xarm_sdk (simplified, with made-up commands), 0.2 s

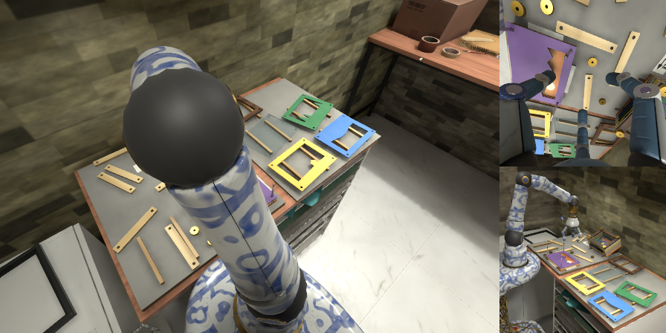R 439 -59 147, 0 -3 -100, 98 -19 1, 84, tips 0 -54 147, 41 24 147, -42 24 147. Base. Camera 0 103 663, 50 -40 -77, -63 -78 0
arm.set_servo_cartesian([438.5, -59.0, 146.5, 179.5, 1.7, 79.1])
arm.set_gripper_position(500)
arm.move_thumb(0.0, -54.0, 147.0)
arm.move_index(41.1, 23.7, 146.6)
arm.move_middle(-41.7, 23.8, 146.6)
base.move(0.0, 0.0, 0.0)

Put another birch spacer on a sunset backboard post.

arm.set_servo_cartesian([459.7, -37.5, 147.3, 179.1, 1.9, 73.1])
arm.set_gripper_position(389)
arm.move_thumb(0.0, -46.0, 147.0)
arm.move_index(31.2, 17.7, 136.6)
arm.move_middle(-30.7, 17.8, 137.6)
base.move(-0.1, -0.1, 0.0)
